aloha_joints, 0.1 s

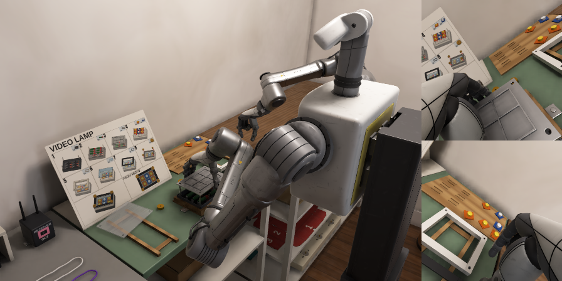R joints 55 82 -65 120 -129 57 -115, 541 -312 122, 0 0 -100, 100 0 0, 22, tips 14 24 134, 17 77 136, 7 47 80, -11 43 72. L joints 26 13 -52 124 -3 -107 61, 507 16 81, 1 -4 -100, -100 0 -1, 104, tips 8 13 131, 26 -116 133, 7 -116 134, -11 -116 130. Torso joints 797. Base. Camera -246 914 830, 56 -70 -45, -78 -63 1
[0.452, 0.231, -0.914, 2.160, -0.059, -1.860, 1.066, 1.00, 0.008, 0.013, 0.131, 0.026, -0.116, 0.133, 0.007, -0.116, 0.134, -0.011, -0.116, 0.130, 0.956, 1.431, -1.130, 2.102, -2.256, 0.998, -2.010, 0.21, 0.014, 0.024, 0.134, 0.017, 0.077, 0.136, 0.007, 0.047, 0.080, -0.011, 0.043, 0.072, 0.797, 0.000, 0.000, 0.000]

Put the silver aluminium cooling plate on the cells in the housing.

[0.450, 0.228, -0.914, 2.148, -0.060, -1.842, 1.071, 0.93, 0.006, -0.004, 0.134, 0.025, -0.105, 0.136, 0.007, -0.110, 0.135, -0.011, -0.111, 0.131, 0.956, 1.431, -1.130, 2.103, -2.256, 0.998, -2.009, 0.21, 0.014, 0.024, 0.135, 0.017, 0.077, 0.136, 0.007, 0.047, 0.081, -0.010, 0.043, 0.071, 0.797, 0.000, 0.000, 0.000]
